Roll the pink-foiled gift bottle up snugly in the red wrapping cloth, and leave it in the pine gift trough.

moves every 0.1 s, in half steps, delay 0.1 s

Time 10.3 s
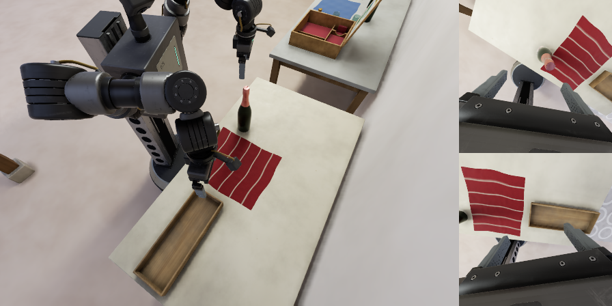C559 R479643312500600500481500402110e417571323 L510639429500600500481500402110e466558486

hold
R500496500 L500496500
R500484500e500486500 L500484500e500486500
R500470500e500470500 L500470500e500468500
R499456502e500456500 L499456502e500456500
R497446501e500452504 L499446502e496454500
R499446502e500452506 L499446502e496454500
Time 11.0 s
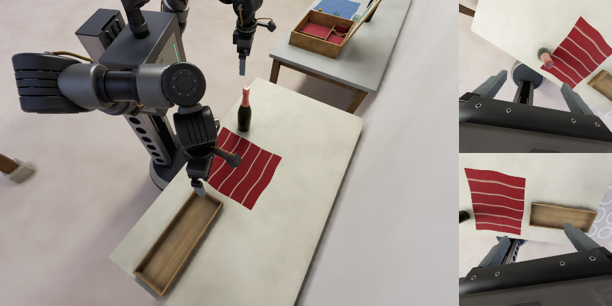C559 R479637312500600500481500402110e417566323 L510634428500600500481500402110e466553486

R500452500e501454503 L500452500e498456499
R500458500e500456500 L500458500e502456501
R500456500e500456500 L500458500e502456501
R500458500e501458498 L500458500e500456500
R500458500e501458498 L500458500e500456500
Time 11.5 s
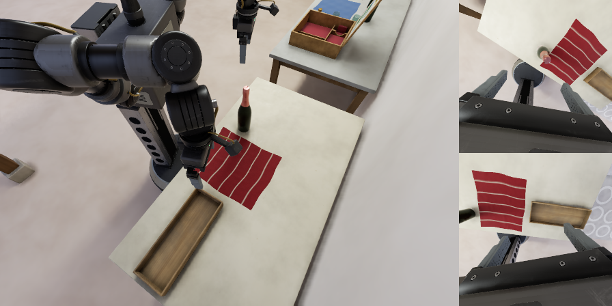C559 R479625312500600500480500402110e417554324 L510621429500600500481500402110e466541486

R499458502e500456500 L500456500e500456500
R500456500e500456500 L500456500e500456500
R500460500e499458497 L500462500e502456501
R500474500e499468491 L499474502e506464500
hold
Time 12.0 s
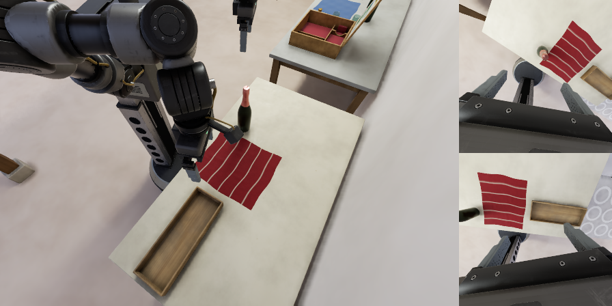C559 R479614312500600500481500402110e417542323 L510610428500600500481500402110e466530486

hold
hold
hold
R499496502
B501500499
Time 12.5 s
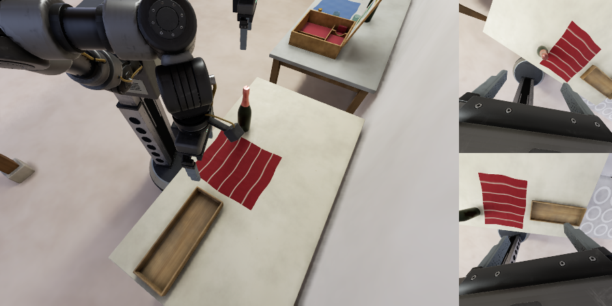C559 R479613311500600500481500402110e417541322 L510609428500600500481500402110e466528486

B504500491
B511500476
R501502498 L501500496 B519499459
R502504494 B525499445
R501504492 L503502493 B530498435
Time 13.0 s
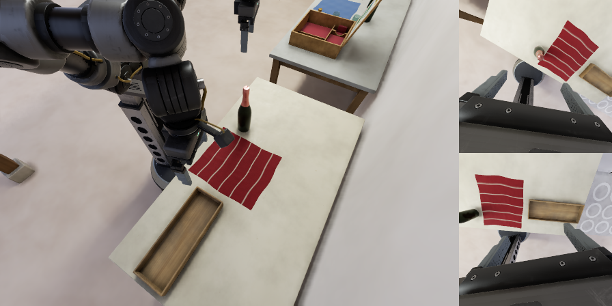C559 R474612307500600500475500403110e413540321 L512608422500600500475500403110e472528481

B533498429
B534498427
L497498501 B534498428
B530498435
B526498443
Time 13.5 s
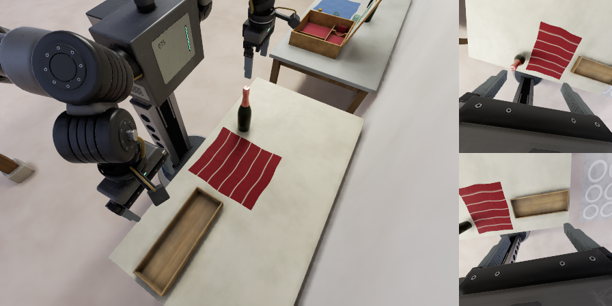C559 R451612286500600500452500413110e395541316 L517609388500600500452500412110e493528456

B520499458
L499498504 B513499473
R502496507
R504496508 L501498509
hold
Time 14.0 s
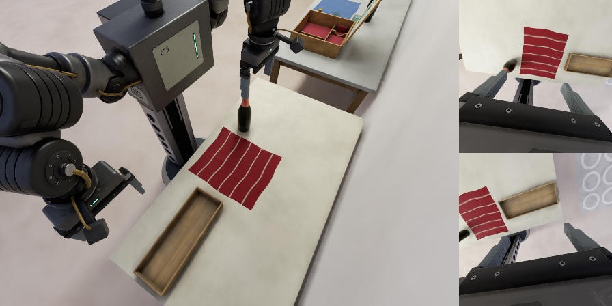C559 R437613278500600500440500420110e385541316 L516609370500600500440500420110e501528441

hold
hold
hold
hold
hold
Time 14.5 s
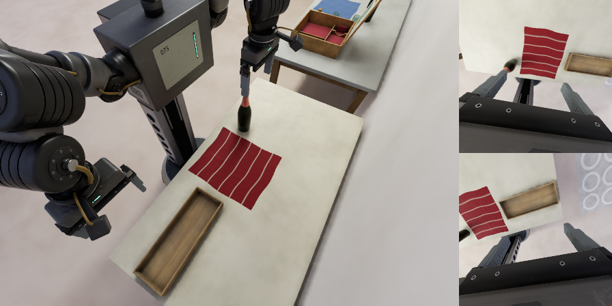C559 R437613279500600500440500420110e386540315 L516609371500600500440500420110e501528441

R499500504500500500460 L500500504500498500500
R491510507500494496460e475504504 L504510508500488504500
R482522515502488488460e445512505 L506524513502472511500
R470542529504480478460e400540494 L511542523504450523500
R462558545504474472460e368576481 L517554534508430531500
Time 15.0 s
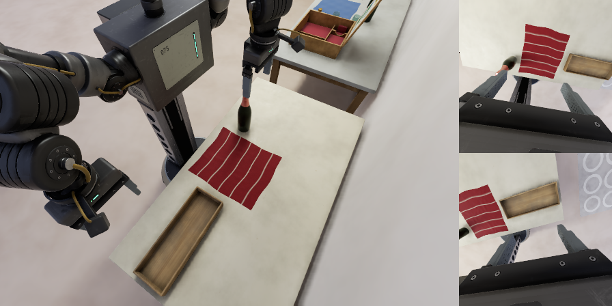C559 R436615280504600501443502418079e381542316 L516611372497600500448499415110e505529442

R464572557506472466465e358612475 L523560543512418537500
R474580563507474464500e369628479 L527560547515414540500
R491578565510478467500e397622485 L529556547518418539500
R504572563511482472500 L528552545518424537500
R517572564512484474500 L527552547520424537500
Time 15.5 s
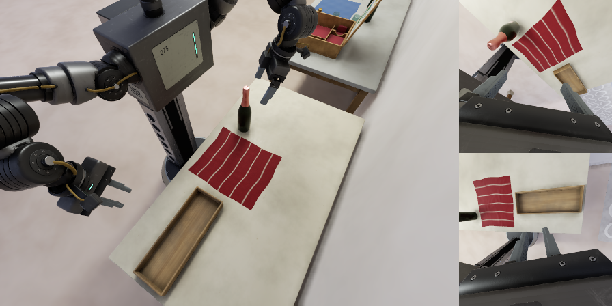C559 R428633294531595510466520408029e348568311 L521625382466594498515503401110e536542452

R529578566512484474500 L530554552525420541500
R542578569513482477500 L530558556530418545500
R552576571513480481500 L530562558533418549500
R561572572513478488500 L525566559534420551500e568612604
R566568569509476493500 L521568559536422552500
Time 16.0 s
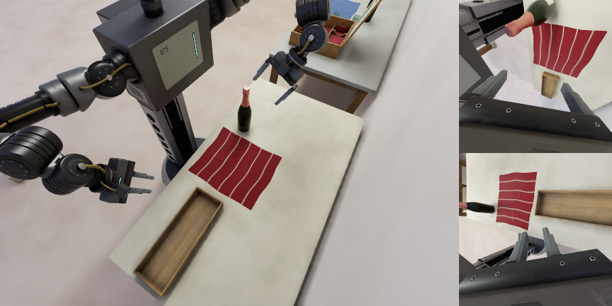C559 R436652311547584526487536408029e342595305 L528640396439578483568539438110e562567474

R567564568505474498500e597648436 L514568559540424553500
R567562568502472501500e620640442 L508568559540426558500
R566558569498468506500e633606452 L502568558540428560500
R563556573493466508500e643566460 L499568559540432560500
R558554573486462510500e647540467 L493566557541434562500
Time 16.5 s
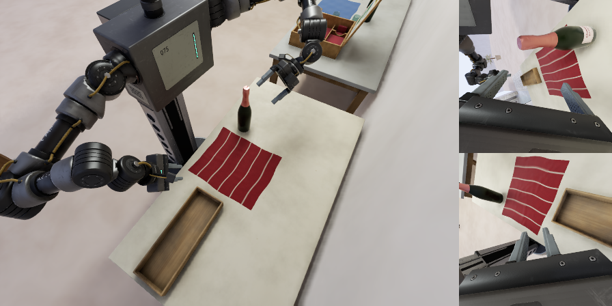C559 R453669329540582541510540409029e367626291 L531658410426553458556583506110e570596503

R551556568481460510500e654518476 L488566555542434565500
R543556563476458512500e659504485 L481564551541434567500
R533556559472458511500e658486495 L477560549541436569500
R525556554469456510500e655474507 L476556547538438570500
R518556549467454509500e653466519 L473554543537438572500
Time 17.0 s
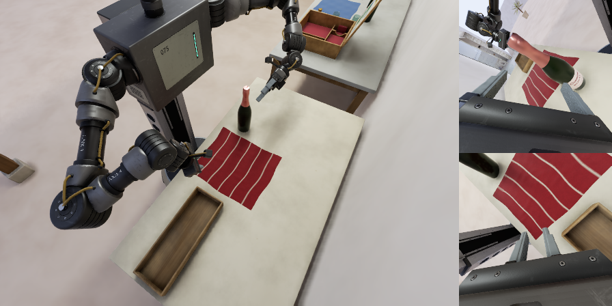C559 R466683346518592536539527412029e407631286 L528674424434531431486585552110e561616528

R510554542467452509500e650464533 L470552536535440571500
R501552537467452507500e640464542 L467548530535440573500
R495546530469454503500e627468550 L467544524531442571500
R488540526473458503500e613472557 L467538520528446568500
R488530521478466502500e591478549 L471530515523456558500
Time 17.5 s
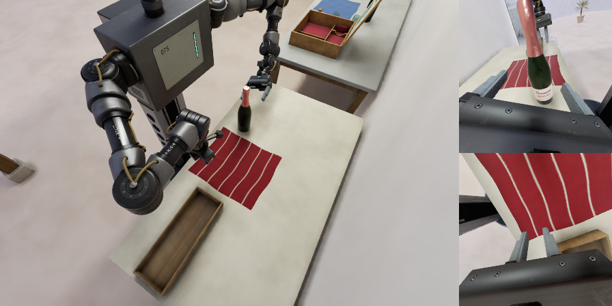C559 R468697357502599512572507431029e443622295 L520687433461521410417535544110e551626541

R488522515487478501500e563484538 L479522509516468542500e483528511
R493512508492486499500e536490524 L489512502508480524500e486522508
L494506500503492510500
hold
hold
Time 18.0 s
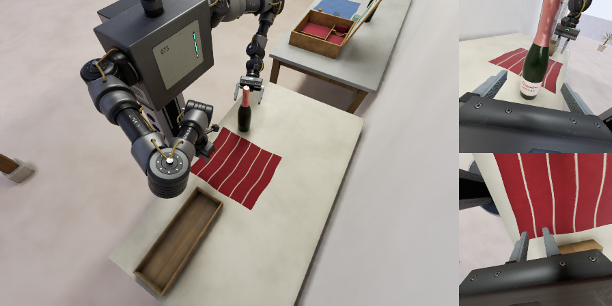C559 R466702360501600500584499446029e458619303 L516692435478522405403500522110e548632543

R500500500 L500500500500500500500
L498502493500500500490
L495508479
L490516458500500500483
L485524437
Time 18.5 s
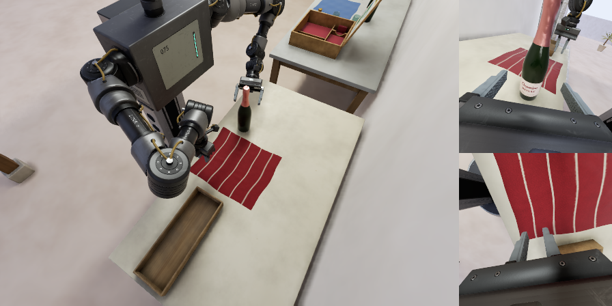C559 R466702360501600500584499446029e458619303 L515693433478522405403500523108e549633541

L482526427500500500494
L482524427
L486518441
L491510460
L494504481
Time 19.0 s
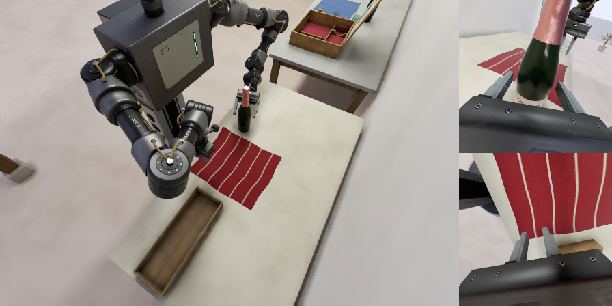C559 R466702360501600500584499446029e458619303 L512699416478522405403500523088e554647526

L498502493
hold
L500500500
L500500500500500500467
hold
hold
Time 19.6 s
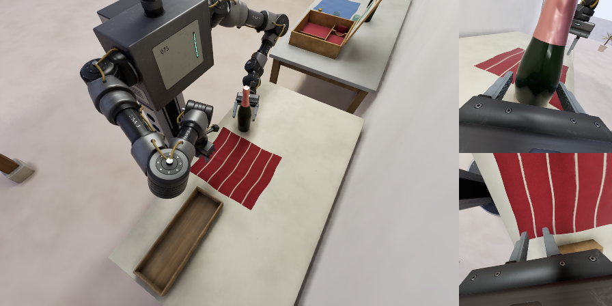C559 R466702360501600500584499446029e458619303 L511700414478522405403500523088e554649524

hold
hold
L497500501
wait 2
L497488501
L497474501e509482505
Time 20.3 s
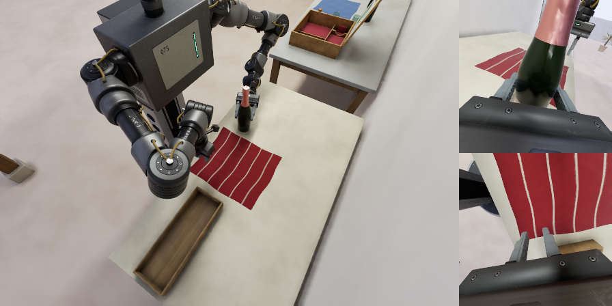C559 R466702360501600500584499446029e458619303 L511700414478522405403500522067e554649524

L500452496503502499500e512470502
L499442491505502498500e514464503
L499446480513502494500
L497464473521504491500
L496482464526506488500
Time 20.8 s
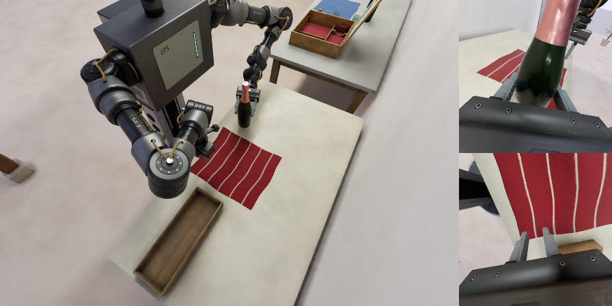C559 R466702360501600500584499446029e458619303 L511689411478531407403501524067e557642524

L496496458531508486500
L497500456533508485500
L497500456533508485500
L496500458534508483500e544412354
L498500459536506484500e534390335
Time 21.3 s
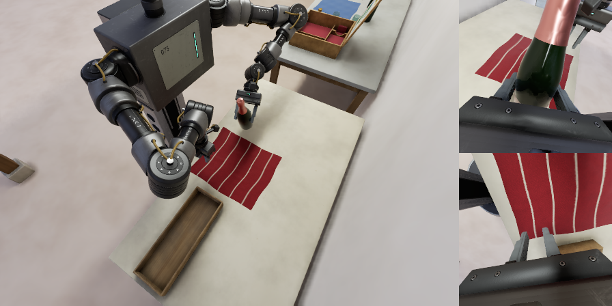C559 R466702360501600500584499446029e458619303 L510690401477559422405505531067e568631503

L498500459536506484500e511380327
L498502459536508484500e488376327
L500504461536508484500
L501510464537506482500
L501512464534506483500
